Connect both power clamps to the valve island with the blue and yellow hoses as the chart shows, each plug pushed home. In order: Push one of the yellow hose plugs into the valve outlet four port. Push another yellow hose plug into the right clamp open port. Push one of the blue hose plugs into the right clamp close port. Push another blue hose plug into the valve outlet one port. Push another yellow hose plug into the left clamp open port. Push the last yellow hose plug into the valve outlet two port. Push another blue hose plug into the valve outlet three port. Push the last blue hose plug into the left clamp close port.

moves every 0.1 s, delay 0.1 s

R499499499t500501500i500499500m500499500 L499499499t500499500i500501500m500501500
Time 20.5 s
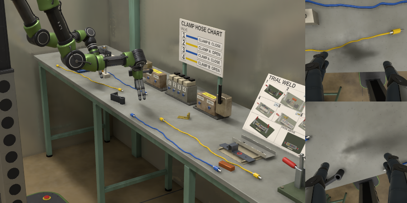C520 R481720886507599511524509403126t500425646i512574647m488574647e404656825 L415719976511599508542502409126t500575645i512426647m488426647e340653928

R498496498501502499500t500509500i500491500m500491500 L497496501500495499500t500491500i500509500m500509500
R495490497502506498500t500512500i500488500m500488500 L493491503500488497500t500488500i500512500m500512500
R493486495502510497500t500511500i500489500m500489500 L489486505500482495500t500489500i500511500m500511500
R491483494503511496500t500510499i500490499m500490499 L486483505500479493500t500489500i500511500m500511500
R491481494503512496500t500511500i500489500m500489500 L486482505500478493500t500489500i500511500m500511500
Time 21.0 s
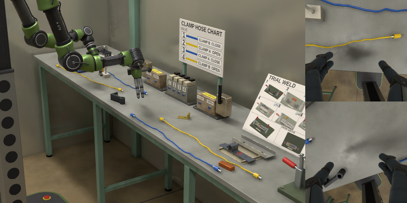C520 R480717885510599512517511402107t500437646i512561647m488561647e401657823 L413717978513599509554501416107t500563646i512439647m488439647e337654926

R491481493504512496500t500511500i500489500m500489500 L486482505500477493500t500489500i500511500m500511500
R491482493504512496500t500512500i500488500m500488500 L486482505500477493500t500489500i500511500m500511500
R491482493504512495500t500511500i500489500m500489500 L486482505500477493500t500489500i500511500m500511500
R491481493503512495500t500511500i500489500m500489500 L485482505500477493500t500489500i500511500m500511500
R491481493504512496500t500511500i500488500m500488500 L485481505500477493500t500489500i500511500m500511500
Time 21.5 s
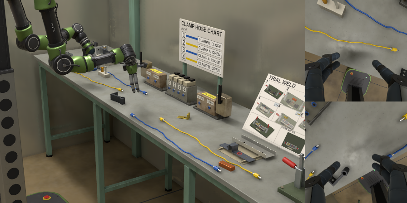C520 R477709883518597515501515401073t500454646i512544647m488544647e391659819 L408709980519597514578494438074t500546646i512455647m488455647e328658918

R490481493504512496500t500512500i500488500m500488500 L485481505499477492500t500489500i500512500m500512500
R490481493504512496500t500512500i500488500m500488500 L485481505499477492500t500488500i500512500m500512500
R490480492504512496500t500512500i500488500m500488500 L485481505499478492500t500488500i500512500m500512500
R491480492505512496500t500504499i500497499m500497499 L484481505500478492500t500498499i500501499m500501499
R491481491505512496500t500515496i500488497m500488497 L484480505500478492500t500490497i500508498m500508498
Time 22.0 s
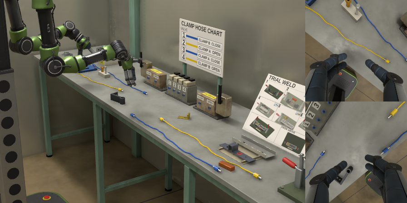C520 R474702880526595516486520403042t500470646i512529647m488529647e381660814 L403702982524595519592485463043t500531646i512470647m488470647e320660910

R490480491505511495500t500503499i500498499m500498499 L483480504499478491500t500495500i500505500m500505500
R490480491505511495500t500513496i500489498m500489498 L483480504499478491500t500496500i500504500m500504500
R490480491505511495500t500498502i500500502m500500502 L483480505499478491500
R490480491506511496500t500507498i500495499m500495499 L482480505499478490500t500487496i500510497m500510497
R490480490506511496500t500495502i500503501m500503501 L482480505499478490500t500499500i500500501m500500501
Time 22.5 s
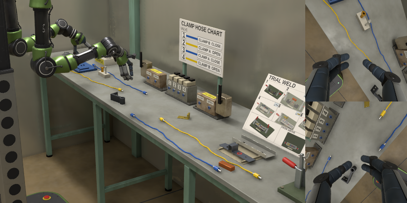C520 R470693877535592518471529409022t500481644i512520646m488520646e372660809 L395693985528592526596472497031t500524645i512476646m488476646e314660902

R490480490506511496500 L482480505500478490500t500492498i500506499m500506499
R490480489506511495500t500494502 L482480504500479490500t500506502i500497501m500497501
R490480490506510495500i500502501m500502501 L481480504500479489500
R491481490506509496500 L480480505499479488500i500497501m500497501
R493486492505507497500 L484484504499483490500
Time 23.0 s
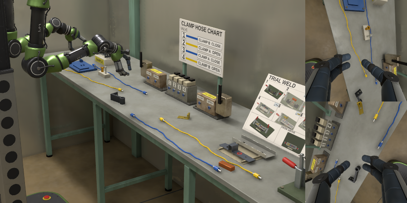C520 R466685873544588520460539417029t500477645i512522646m488522646e363658803 L388685988532588535587458526026t500522645i512479646m488479646e308660894

R496491495 L490490502
hold
hold
hold
R499500499
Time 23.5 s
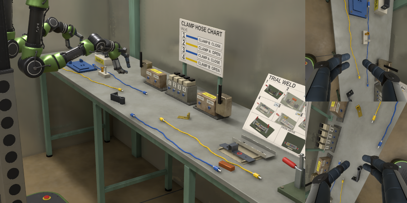C520 R465682871546586521457543421029t500476645i512523647m488523647e360658801 L385682989534586538580452536029t500523645i512477647m488477647e306659890

hold
hold
R498499498 L498500499
R498499498 L498500498
hold
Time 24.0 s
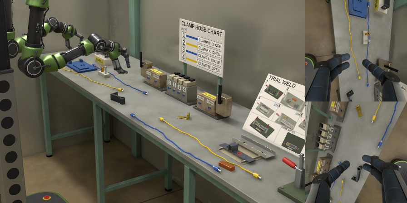C520 R465682871546586521457543421029t500476645i512523647m488523647e360657801 L385682989534586538580452536029t500523645i512477647m488477647e306659890

L498499499
hold
R499500499
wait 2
B500497500
B501492500
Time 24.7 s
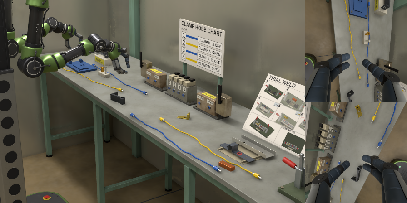C520 R465682871546586521457543421029t500476645i512523647m488523647e359657801 L385682989534586538580452536029t500523645i512477647m488477647e306659889

B501486499
B501480499
B501475499
B502470499
B502465498
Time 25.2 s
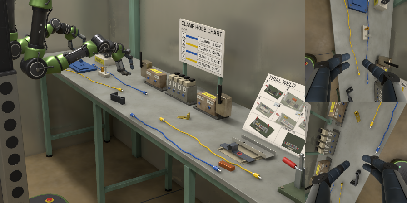C520 R470682864547586521457542421029t500476645i512523647m488523647e365657794 L390682982534586538580452536029t500523645i512477647m488477647e311659883

B503461498
B503456498
B503452498
B503448498
B503445497
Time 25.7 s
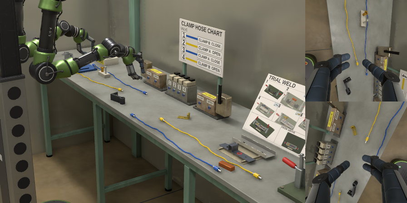C520 R485682846547586520456542421029t500476645i512523647m488523647e379657776 L406682964535586537581452535029t500523645i512477647m488477647e326659866

B503441497
B504438497
B504436497
B504434497
B504432497
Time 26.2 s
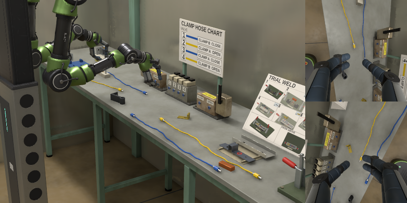C520 R508682815547586520455543421029t500476645i512523647m488523647e399657750 L431682935535586537581452534029t500523645i512477647m488477647e347659840

B504431497
B504430497
B504429497
B504430496
B504431496
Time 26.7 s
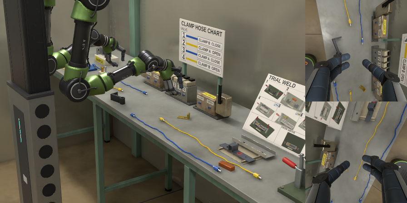C520 R533682783547586519454543422029t500476645i512523647m488523647e422657720 L456682903535586537581452533029t500523645i512477647m488477647e372659810

B504431497
B504432497
B504434497
B504437497
B504439497
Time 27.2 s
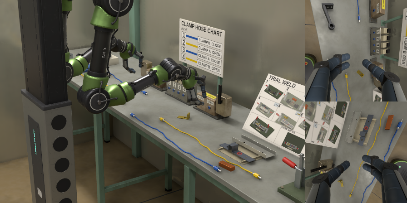C520 R556682752547586519453543423029t500476645i512523647m488523647e445657689 L481682873536586536582452532029t500523645i512477647m488477647e395659781

B504442497
B503446498
B503450498
B503453498
B502457498
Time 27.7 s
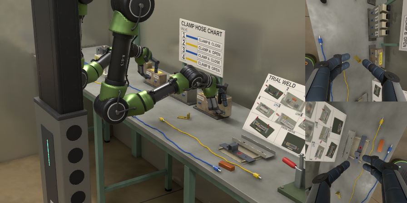C520 R574682726547586518452543423029t500476645i512523647m488523647e463657664 L501682848536586536582452531029t500523645i512477647m488477647e415659756

B502462498
B502467498
B502472499
B501477499
B501483499
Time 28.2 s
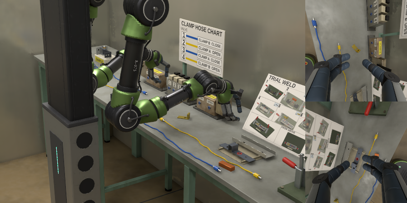C520 R586682710547586518452543423029t500476645i512523647m488523647e475657648 L513682832536586536582452531029t500523645i512477647m488477647e427659740

L498500501 B501488499
B501494500
hold
hold
hold
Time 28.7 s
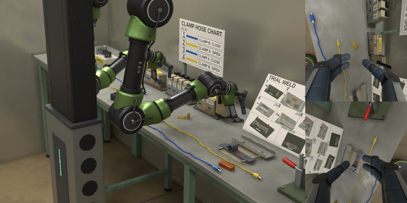C520 R588682706548586518452543423029t500476645i512523647m488523647e478657643 L515682829536586536582452531029t500523645i512477647m488477647e430659735

hold
hold
hold
R500501499 L500500499
R499505499e500506500 L499505499e500506500
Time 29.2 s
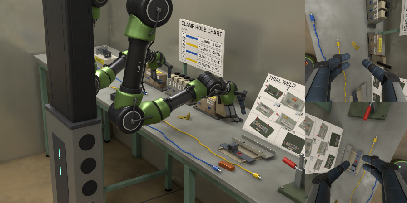C520 R588682707548586518452543423029t500476645i512523647m488523647e478657643 L515682829536586536582452531029t500523645i512477647m488477647e430659735

R499512500e500513500 L499513500e500513500
R499520500e500521500 L499521500e500521500
R499528499e499525500 L499528499e500525499
R499533499e499527499 L499532499e499527499
R499532499e499527499 L499531499e499527499
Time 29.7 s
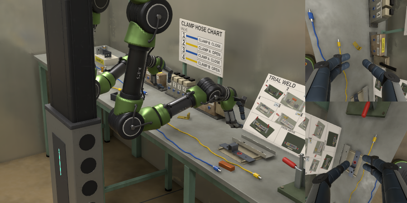C520 R588690707548586518452542423029t500476645i512523647m488523647e478663643 L515690829536586536582452531029t500523645i512477647m488477647e430665735

R499528499e500527500 L499528499e500527500
R499526500e500527500 L499526500e500527500
R499526500e500527500 L499526500e500527500
R499526500e500527500 L499525500e500527500
R499526499e500527500 L499526499e500527500
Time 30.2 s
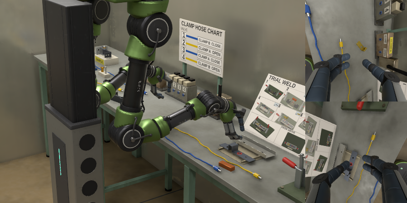C520 R588702707548586518452543423029t500476645i512523647m488523647e478674643 L515702829536586536582452531029t500523645i512477647m488477647e430676735

R499526499e500527500 L499526499e500527500
R499526499e500527500 L500526499e500527500
R499526499e500527500 L500526499e500527500
R499523499e501527500 L500523500e501527501
R500517499e501525501 L499517500e501525501
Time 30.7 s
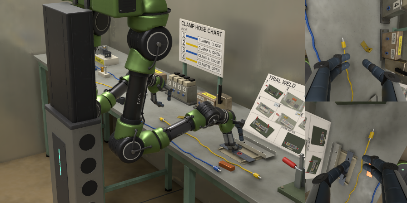C520 R588713707548586518452543423029t500476645i512523647m488523647e478685643 L515713829536586536582452531029t500523645i512477647m488477647e430687735

hold
R500503500
hold
hold
hold
R500501498500501501500 L499501500499500501500
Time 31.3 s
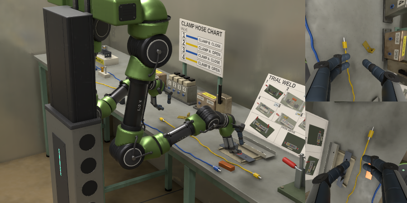C520 R588716707548586518452543423029t500476645i512523647m488523647e478691643 L515716829536586536582452531029t500523645i512477647m488477647e430693735

R505504494499504506500 L499504503496499504500
R511507489498508511500 L498508506492497507500
R515509486497511515500 L497511509489496510500
R517510485497512517500 L497512511487495511500
R518510484497512518500 L497513511487495512500
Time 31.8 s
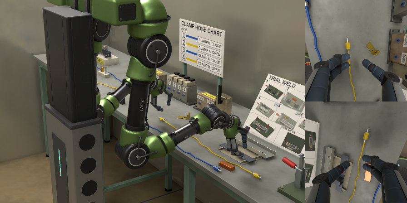C520 R591719703538592512441534427029t500476645i512523647m488523647e483693646 L515719831528591529585462537029t500523645i512477647m488477647e433694739

R518510483497512518500 L496513511487495512500
R518510482497513518500 L496513510487495512500
R517510483497513517500 L496513510487495512500
R517511483496513517500 L497513509487495512500
R517512484496512517500 L498514508487495511500
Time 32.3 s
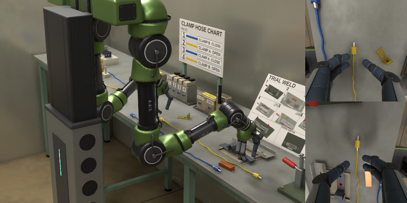C520 R598724696515599504422514439029t500476645i512523647m488523647e497694653 L513725835511599512586485548029t500523645i512477647m488477647e442694751

R516516485497509513500 L498516506490496509500
R513519486498506509500 L498518505493498506500
R509521489 L498518503496499503500
R505520493 L498516502
R502517496 L498513500
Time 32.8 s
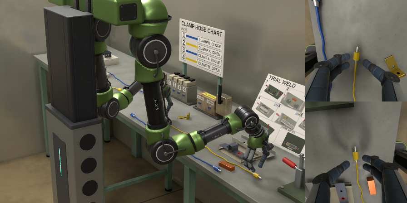C520 R604731691499600500415499447029t500476645i512523647m488523647e508694657 L512732838500600500585500553029t500523645i512477647m488477647e447693759

R501514498 L499511500
R500509499
hold
hold
L499500499
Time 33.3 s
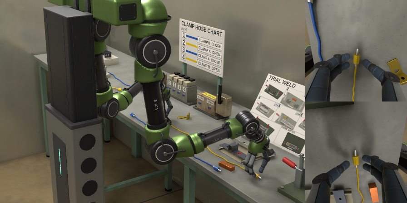C520 R604736690500600500415499447029t500476645i512523647m488523647e508694657 L512736838500600500585500553029t500523645i512477647m488477647e447693759

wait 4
R500500500 L500499500
R500499501
hold
hold
hold
R499500499
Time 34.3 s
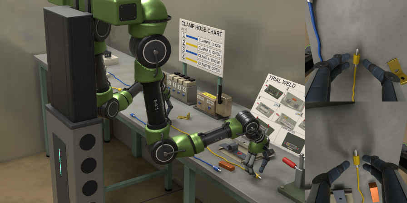C520 R604736691500600500415500447029t500476645i512523647m488523647e508694657 L512736838500600500585500553029t500523645i512477647m488477647e447693759

R499502499 L499501499
R499504499 L499503499
R499505499 L499505499
R499505499 L499505500
R499505500 L499505500
R499505500 L499505500
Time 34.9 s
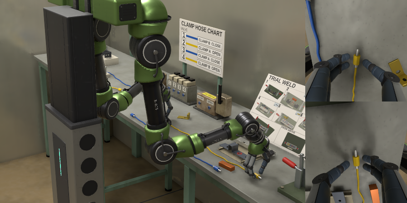C520 R604737691500600500415500447029t500476645i512523647m488523647e508694657 L512737838500600500585500553029t500523645i512477647m488477647e447693759

R499505500 L500505499
R499506499 L500506499
R500506499 L500506499
R499499499 L499499499
hold
